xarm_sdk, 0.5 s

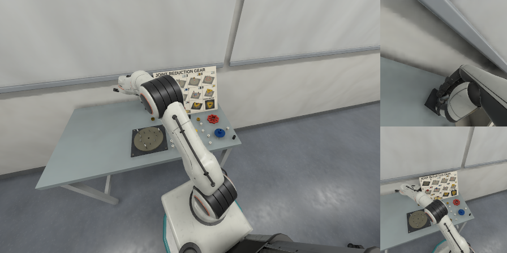R 801 45 41, 1 -8 -100, 76 -65 6, 15, tips 21 43 177, 34 79 178, 9 78 178, -14 57 94, -30 56 85. Camera 10 121 664, 56 -30 -77, -47 -88 0
arm.set_servo_cartesian([801.1, 45.0, 41.2, 176.8, 3.1, 49.5])
arm.set_gripper_position(91)
arm.move_thumb(21.0, 42.6, 176.7)
arm.move_index(33.7, 78.8, 178.2)
arm.move_middle(8.7, 78.0, 177.6)
arm.move_ring(-13.8, 57.3, 93.5)
arm.move_little(-30.5, 55.6, 84.7)

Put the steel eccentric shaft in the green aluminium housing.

arm.set_servo_cartesian([761.1, 88.8, 64.0, 176.1, 3.2, 61.5])
arm.set_gripper_position(2)
arm.move_thumb(21.8, 53.9, 174.0)
arm.move_index(32.6, 73.8, 176.2)
arm.move_middle(8.7, 71.5, 176.1)
arm.move_ring(-13.7, 57.2, 85.7)
arm.move_little(-29.0, 56.6, 78.2)
